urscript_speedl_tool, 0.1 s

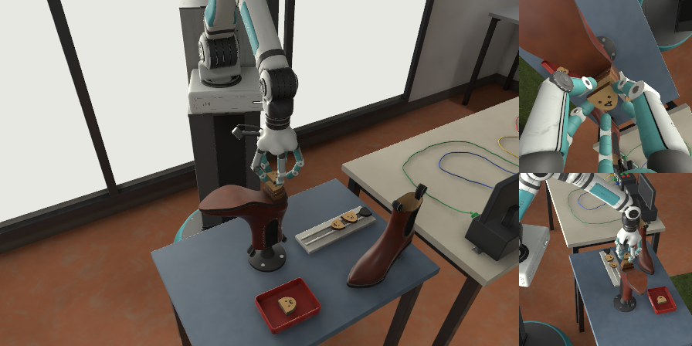R 41 630 804, 0 100 0, 87 0 50, 51, tips 0 -34 147, 26 -6 151, 20 27 147, -20 27 146, -26 -7 151. Base. Camera 951, 0 62 79, 100 0 0

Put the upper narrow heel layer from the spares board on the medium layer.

speedl(in_tool([0.001, 0.000, 0.030, -0.04, -0.01, -0.05]), a=5)
rq_move(171)
set_thumb([0.000, 0.000, 0.000])
set_index([0.000, 0.000, 0.000])
set_middle([0.000, 0.000, 0.000])
set_ring([0.000, 0.000, 0.000])
set_little([0.000, 0.000, 0.000])
set_base([0.000, 0.000, 0.00])
